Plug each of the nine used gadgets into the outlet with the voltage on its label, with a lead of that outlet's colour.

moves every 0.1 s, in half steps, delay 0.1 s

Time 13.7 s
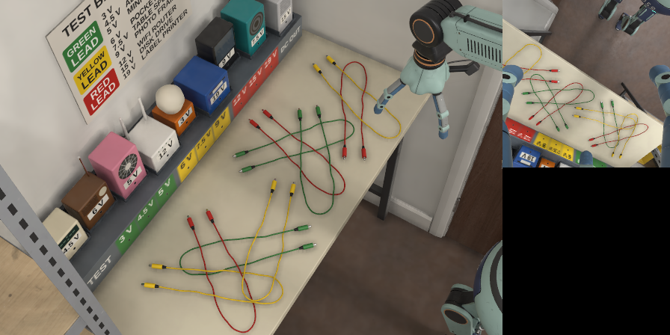C558 R569787468499600499452499412142t500418647i571541647m429541647e625707404

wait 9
R498500501t500501500i499500500m501500500
R492500502t500512500i490494500m510494500
R487500504
Rt500511499i491495499m509495499
Rt500507499i491495499m509495499
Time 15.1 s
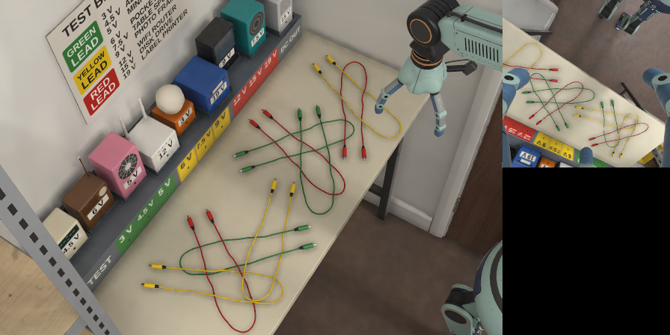C558 R567787468500600499452499412128t500428647i563536647m437536647e624707405

R500500500t500506500i490495500m510495500
Rt500505500i490494500m510494500
Rt500505500i489494500m511494500
Rt500507500i490494500m510494500 B504500499
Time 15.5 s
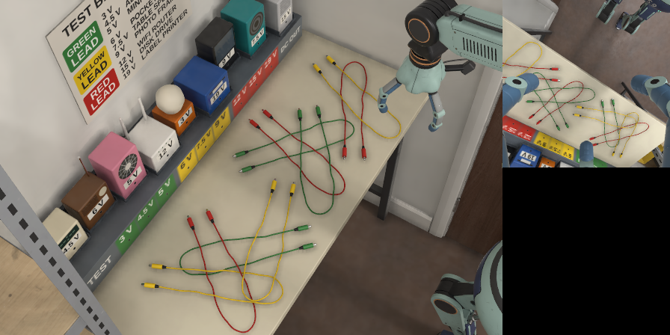C558 R567787468500600499452499412107t500436647i552530647m448530647e624707405

Rt500508500i490494500m510494500 B513498498
Rt500509500i490494496m510494496 B526496495
Rt500509500i490494493m510494493 B539494493
Rt500509500i489494488m511494488 B548493491
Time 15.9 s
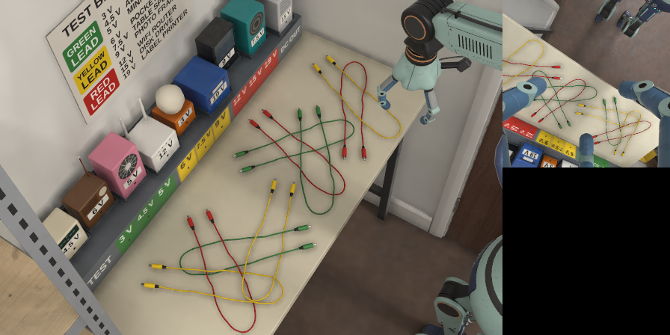C558 R564787471499600500451499413082t500445647i540523646m460523646e619707408

Rt500510498i489494489m511494489 B555492490
Rt500512493i490494493m510494493 B561492489
Rt500512490i491494497m509494497 B562491489
Rt500512488i491494499m509494499 B560491489
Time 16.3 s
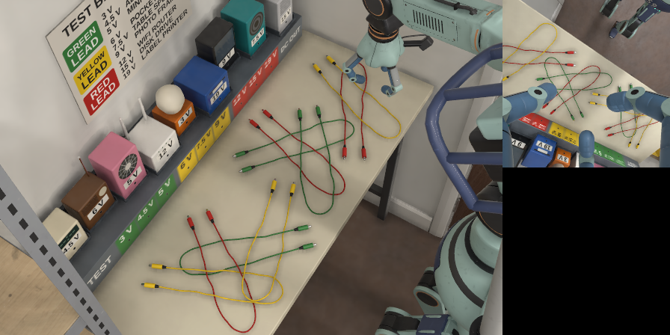C558 R547787488499600500449499414052t500458644i526515633m474515633e601707423

Rt500510493i495497500m505497500 B555492489
Rt500508496i496498500m504498500 B549493490
Rt500506499 B539495493
Rt500505499i498499500m502499500 B526497495
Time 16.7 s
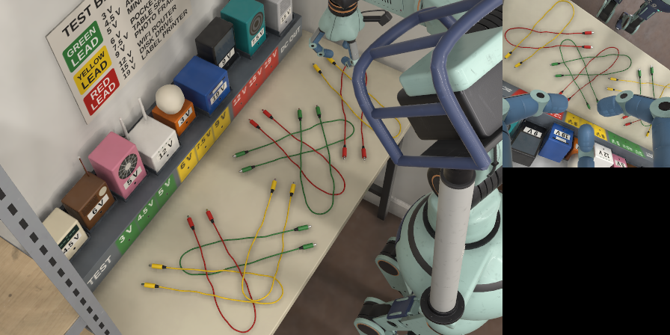C558 R529787506500600499446499416031t500472633i518510633m482510633e581707439

Rt500505500 B514498497
Rt500504499i498499499m502499499
Rt500507497i493496495m507496495
Rt500502499i497499498m503499498
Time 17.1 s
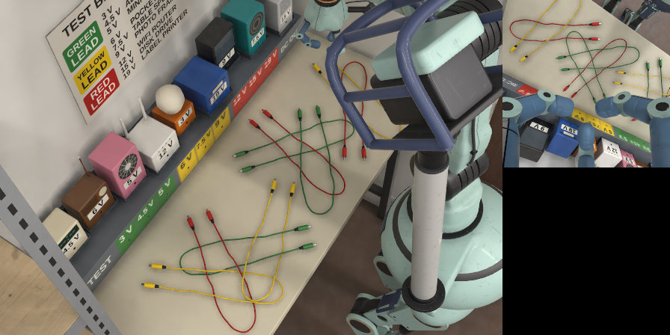C558 R524787512500600499445499416023t500478632i516509632m484509632e576707444

Rt500505498i493496496m507496496
Rt500500502i504502503m496502503
hold
hold
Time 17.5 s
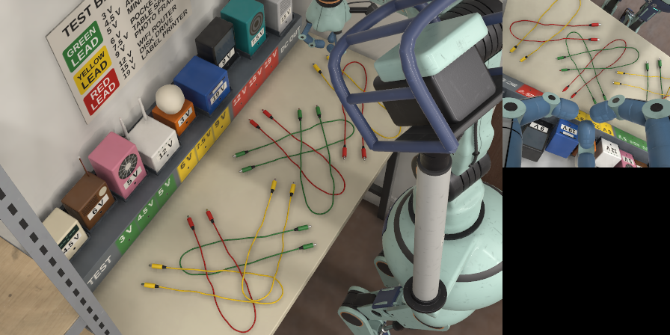C558 R524787512499600500445499416015t500482631i513507630m487507630e576707444

hold
hold
R500504504504504498500
R503508510505510497500
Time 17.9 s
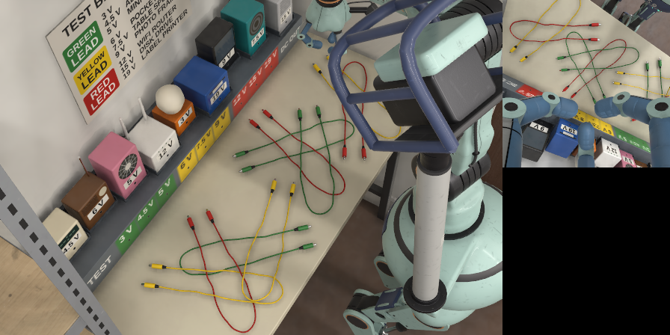C558 R524787511499600500445499416021t500482632i516509633m484509633e576707444

R502510514509514496500
R503512521513518496500
R502516523516522497500
R501516526518526496500
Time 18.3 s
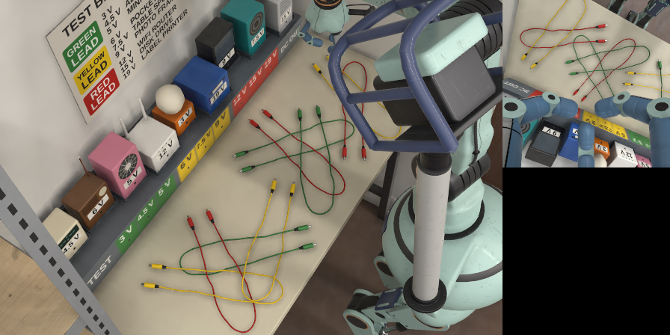C558 R525789515503600506437507423021t500481632i516509633m484509633e575707445

R501518530522528496500
R498518534527530500500
R493518537529530504500
R489518536530532508500
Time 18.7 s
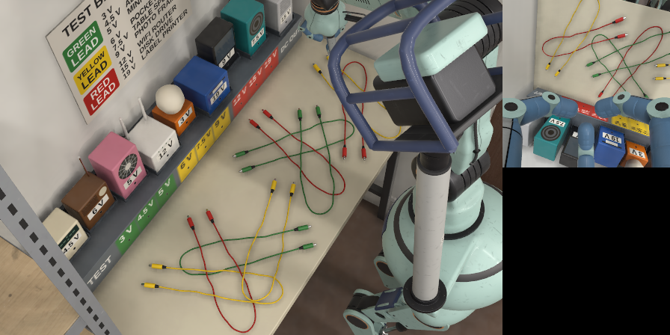C558 R525794523508597523421520442021t500481632i516509633m484509633e574707446

R481516535532532511500
R473514533533530518500
R465514530531528523500
R458514524529524528500
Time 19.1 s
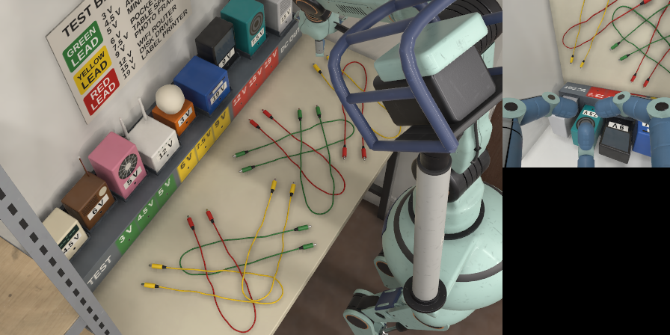C558 R521797531507591541409523465021t500481632i516509633m484509633e573707447

R449514518527520534500
R441516506521516539500
R436518495516514543500
R431520484508510545500
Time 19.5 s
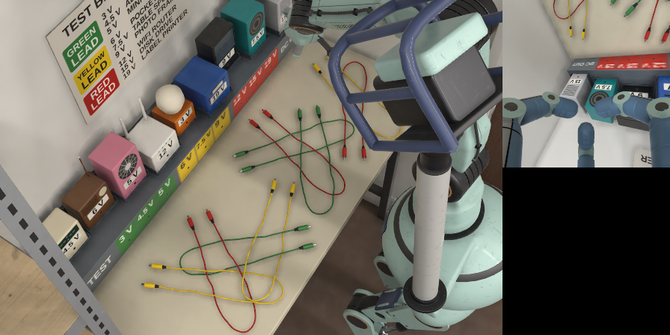C558 R510800535495582557401505484021t500481632i516509633m484509633e571708449

R428522470500506547500
R429526458493504545500
R430532447486502544500
R434542441478502542500
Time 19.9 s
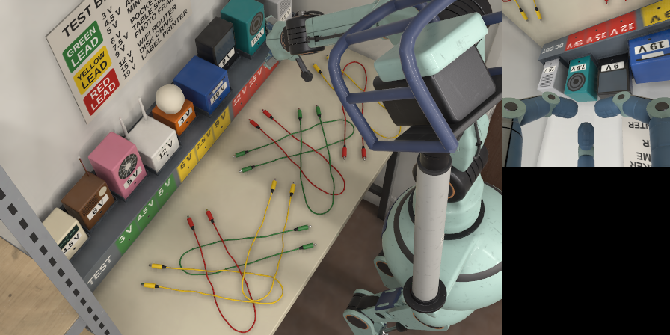C558 R492805528470575559406468491021t500481632i516509633m484509633e569708450

R443556441469502537500
R450574446457502531500
R461594455446506526500
R475608461441510521500
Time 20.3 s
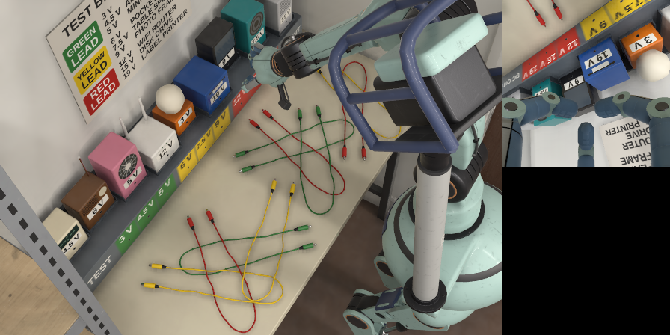C558 R481816516453577544415447503021t500481632i516509633m484509633e563710453

R490610465438512514500
R502602463437514508500
R511588464443514505500
R518576463448514503500
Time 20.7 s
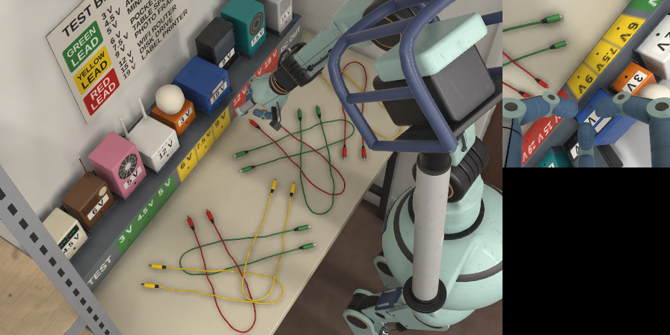C558 R477839507446583513424446535021t500481632i516509633m484509633e550717466

R519560465453512500500
R518546467459512497500
R515536475467510496500
R513526481475506499500
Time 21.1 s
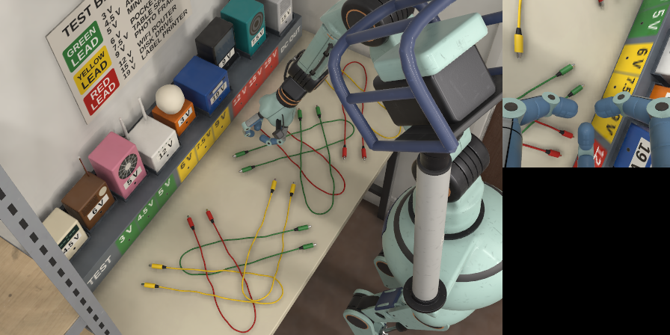C558 R480853499446583489429462560021t500481632i516509633m484509633e543724476

R507514488484504499500
R504506494
hold
hold
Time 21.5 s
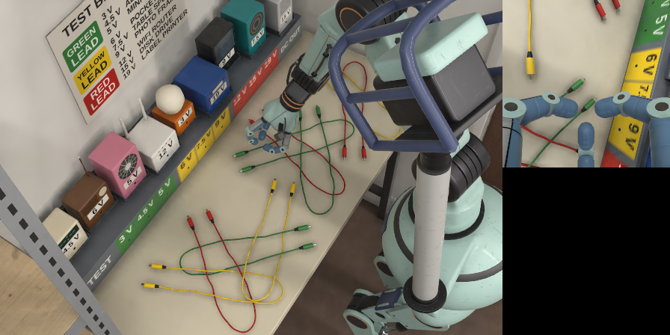C558 R482856495446582480431471567021t500481632i516509633m484509633e541727480

hold
R500520500
R500540500
R500546500
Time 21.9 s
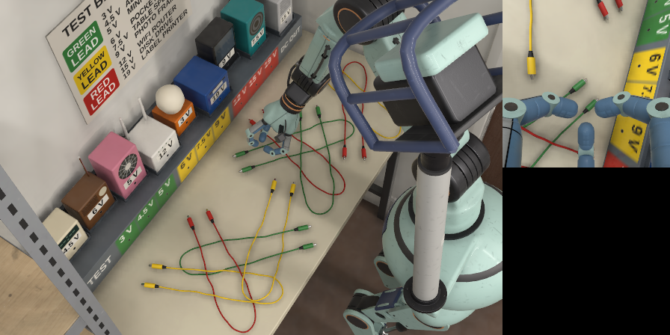C558 R482860495446582480431471566021t500481632i516509633m484509633e540728481

R500546500
R500546500
R500542500
R500526500
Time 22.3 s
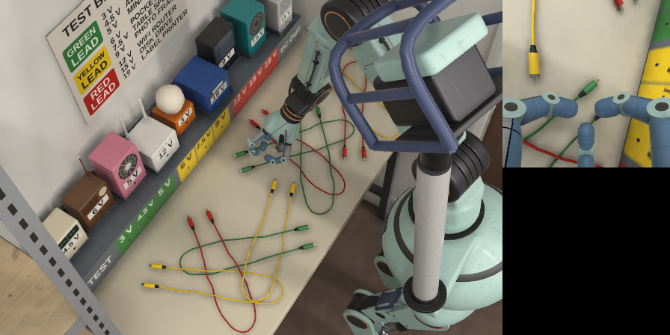C558 R482870495446582480431471566021t500481632i516509633m484509633e535735486

hold
hold
hold
R486512498
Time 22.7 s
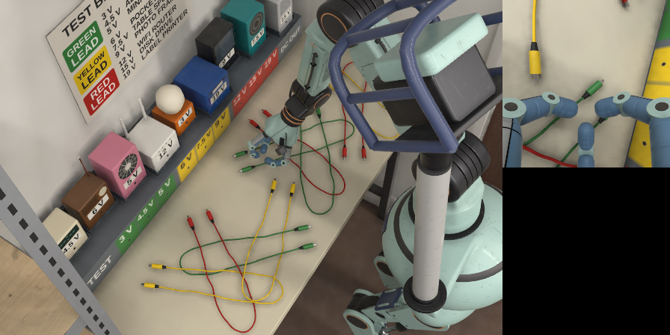C558 R482872495446582480431471566021t500481632i516509633m484509633e533738488

R471526496
R464532495500502500500
R467532496
R479530497
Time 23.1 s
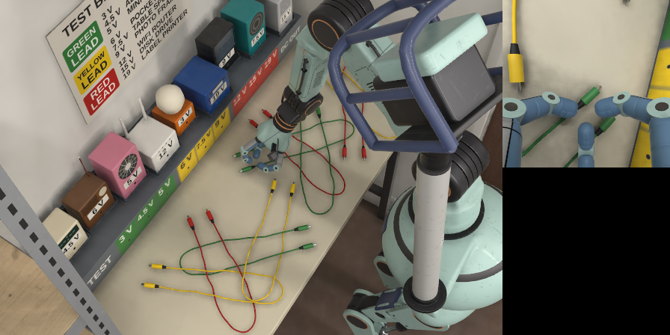C558 R476877495446582480431471567021t500481632i516509633m484509633e529742489

R493528499
R500522500
R500514500
Rt500505500i496498500m504498500
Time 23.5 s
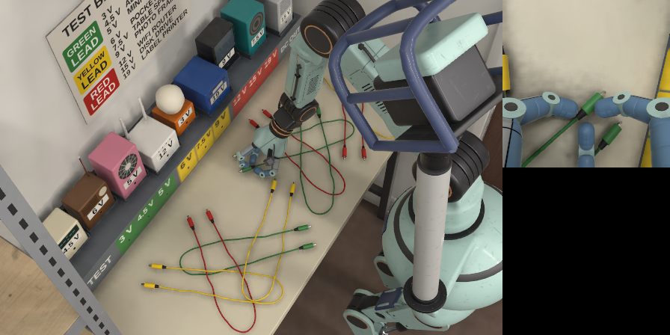C558 R475882494446582480432471567021t500482632i516509633m484510632e525747490

hold
Rt500505501i495498500
Rt500504501i495498500m503496500
Rt500504500i496497500m503496500
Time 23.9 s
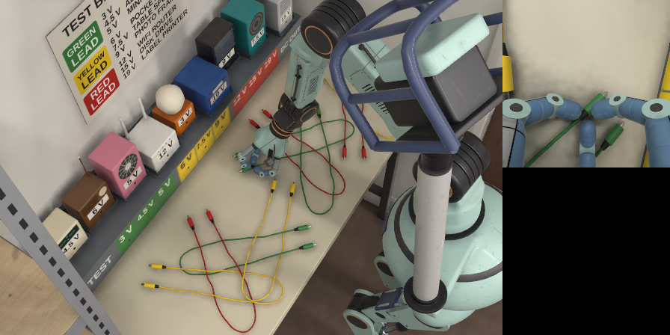C558 R475882494447582480432472567013t500486632i512507633m488509632e525747490

R496508502t500504500i500499500m503496500
Rt500505500m504497500
Rt500499500i500501500m504497500
Rt500500499i499500500m500499500
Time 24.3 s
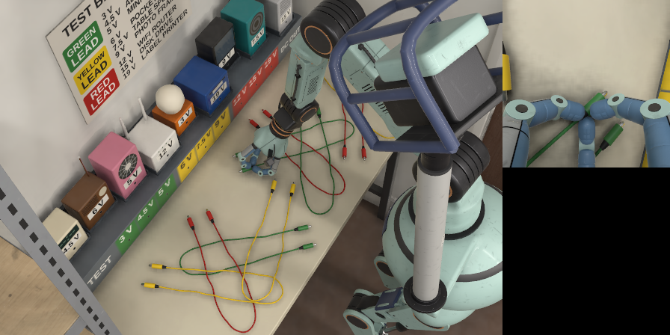C558 R475882494446582480432471567007t500490633i512507632m491506633e525747490

Rt500503498i496498498m503497497
Rt500505497i493497496m505496495
R500496500t500506497i493496496m506496495
R498486501i493496496
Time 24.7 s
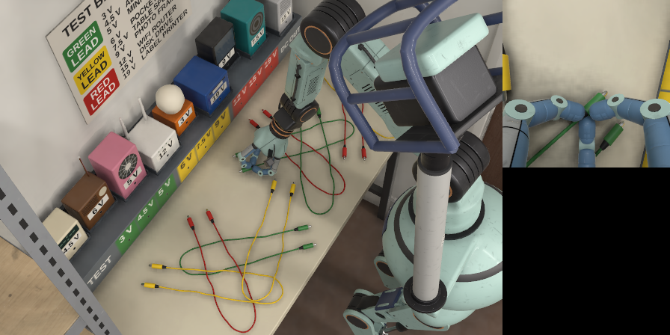C558 R475882494446582481432471567006t500489633i510506631m492506633e525747490

R498476501i496498498
R500472500t500504498i499500501m505495496
R500466500
R500464500
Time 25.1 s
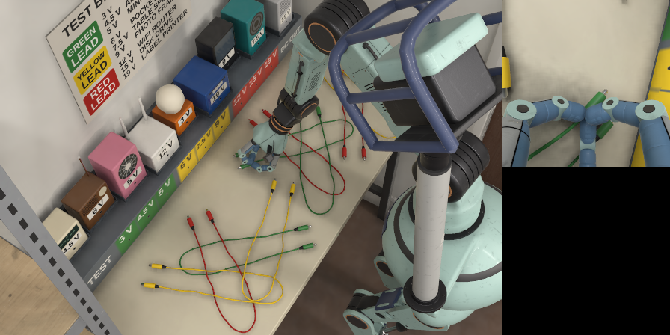C558 R475877494446582481432471567002t500490633i506504629m492506633e527744488

R500476500i499499500
hold
R500500500
hold
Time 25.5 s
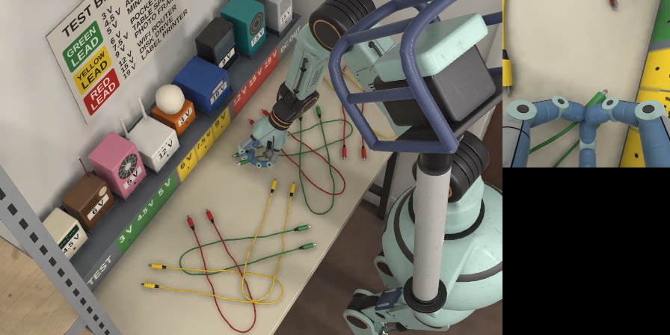C558 R474873494446582481432471567002t500490633i506504629m492506633e529740486

hold
R487478486498510501500
R473456471499522503500
R460450459500530504500
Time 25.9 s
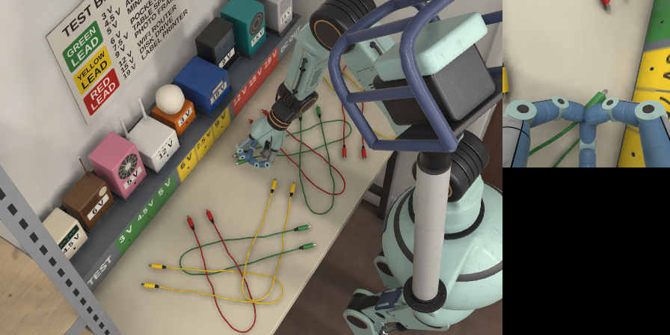C558 R472870493445582483436471571002t500490633i506504629m492506633e530738485

R453456452500532504500
R449468449500534504500
R449478449500534504500
R449488449498534505500
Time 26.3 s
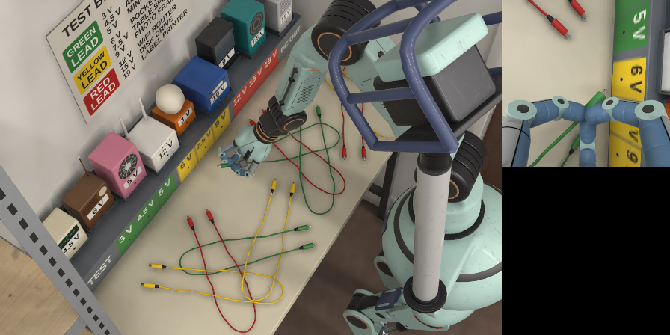C558 R462861483440580497456470584002t500490633i506504629m492506633e529731472

R450494451501534506500t500505497
R449498449501536506500i498499500m506495495
R449500449500536504500
R445504451500536504500
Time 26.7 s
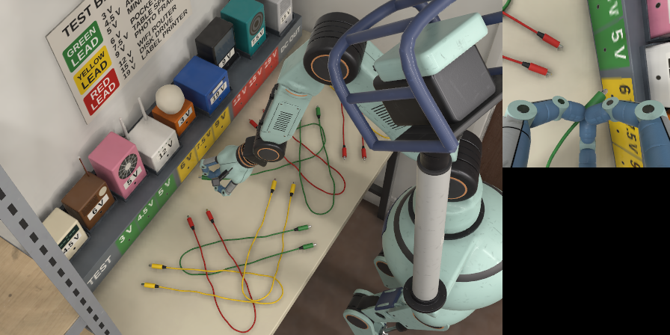C558 R451860472438578513480469593002t500491633i506504630m492507633e524731460

R444510452503536505500
R443524459503536505500
R443540469502536504500i498499499m507494495
R452552487502534504500t500506496i497498498m507494494
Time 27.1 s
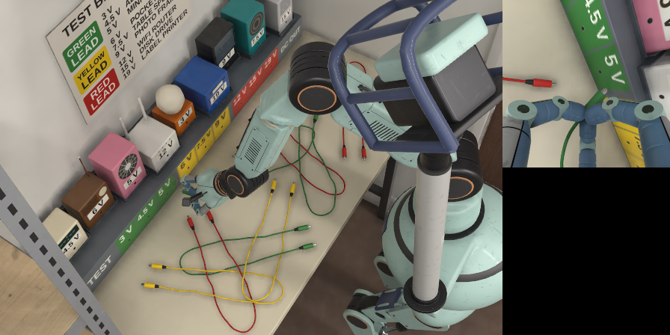C558 R437865462442575532509467594002t500491633i506504630m492507633e512740446

R463556502502526504500m508493494
R474550510501514502500t500507496i496498498m508493493
R481538511
R490522507t500506496i497499499m507494494
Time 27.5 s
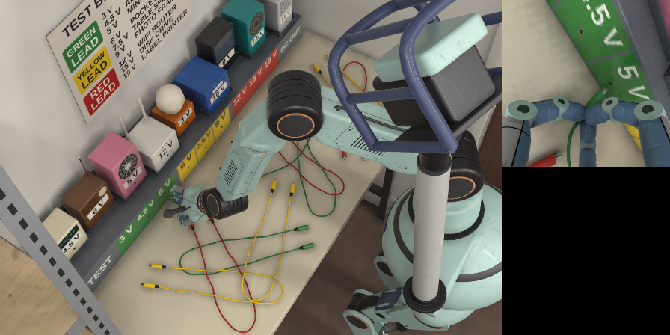C558 R431875463446575539521467592001t500491633i506503630m492507634e505750444

Rt500505497i498499500m506494495
hold
hold
R502500508500508500500i498499499
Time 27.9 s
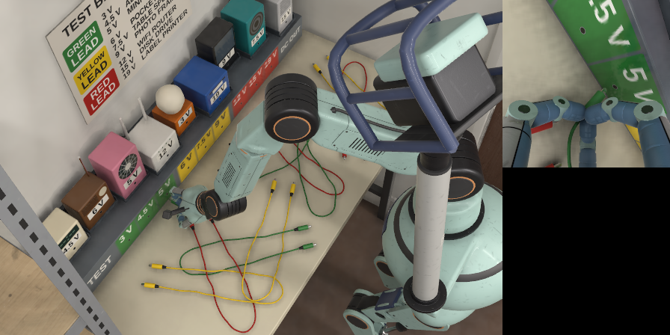C558 R430877464446574539521467592001t500491634i506504630m492507634e503753444

R502500513500514500500
R500502509500510500500
hold
hold
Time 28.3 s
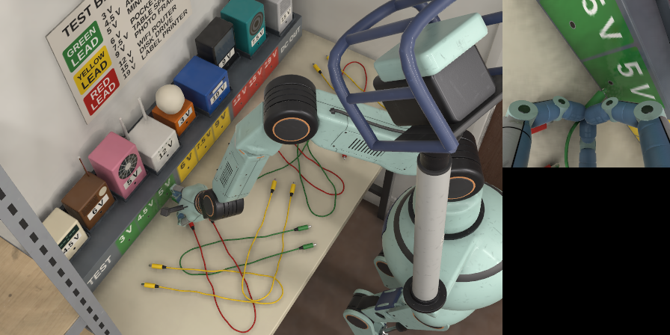C558 R431877466449574543527467590001t500491634i506504630m492507634e503753444

hold
R496496502
R491494504501498502500
R488498508
R489504510
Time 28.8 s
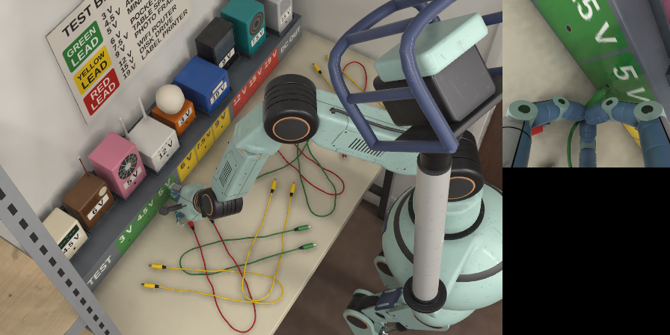C558 R429876466448574542526466591001t500491634i506504630m492507634e503753444

R491500509
R492494506
R489492505
R487496506t500506496i497498498m508493494
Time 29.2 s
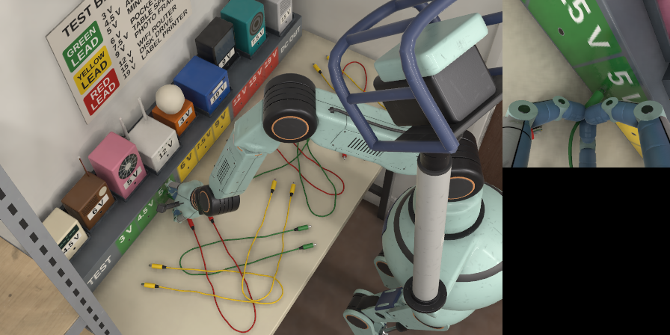C558 R427876468448574542526467591002t500491634i506504630m492507634e502754445

R486498509t500507495m509493493
R485498511i496498497
hold
R492500506500500500500
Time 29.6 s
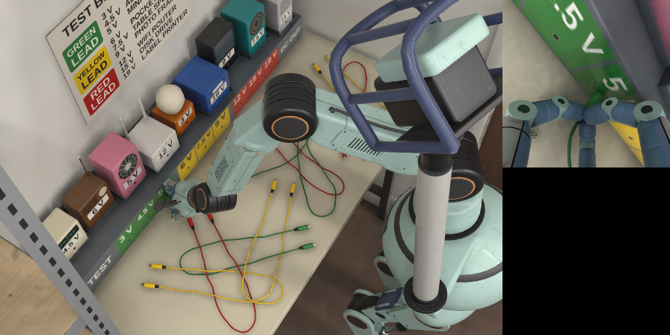C558 R426876469448574542526467591002t500490633i505503630m492506634e502754446

R498500501
R505500497
R506500495
Rt500506496i498499499m507494494
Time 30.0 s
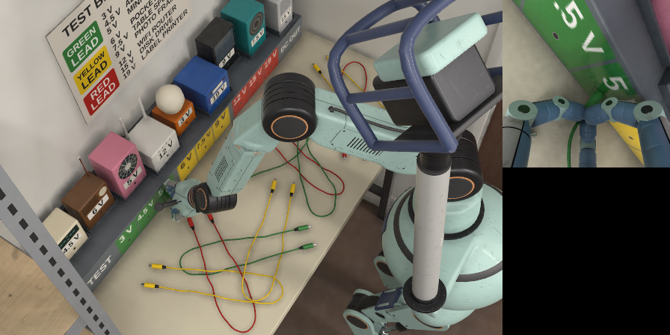C558 R426876469448574542526467591001t500491633i506503630m492507634e502754446

Rm507493494
R502498499t500506496i497498498m508493493
hold
Rt500503497i500500499m504495495
